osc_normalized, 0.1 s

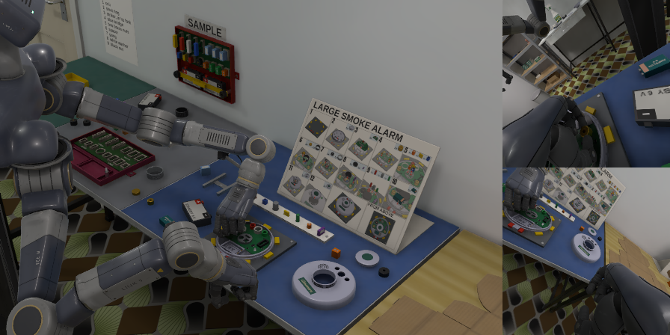R 423 -414 114, 0 0 -100, 94 33 0, 11, tips 17 28 106, 17 65 108, 6 43 74, -10 40 66, -21 39 60. L 491 -72 19, -3 -2 -100, 76 65 -4, 5, tips 17 -33 106, 19 -62 108, 6 -44 68, -9 -40 60, -21 -39 54. Base. Camera 209 -1402 1070, 21 82 -53, 97 -25 -1

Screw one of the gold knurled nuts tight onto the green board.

[0.000, 0.000, 0.000, 0.000, 0.000, 0.000, 0.77, 0.000, 0.000, 0.000, 0.000, 0.000, 0.000, 0.000, 0.000, 0.000, 0.000, 0.000, 0.000, 0.000, 0.000, 0.000, 0.000, 0.002, 0.001, -0.001, -0.002, -0.019, 0.82, 0.000, 0.000, 0.000, 0.000, 0.000, 0.000, 0.000, 0.000, 0.000, 0.000, 0.000, 0.000, 0.000, 0.000, 0.000, 0.000, 0.000, 0.000]
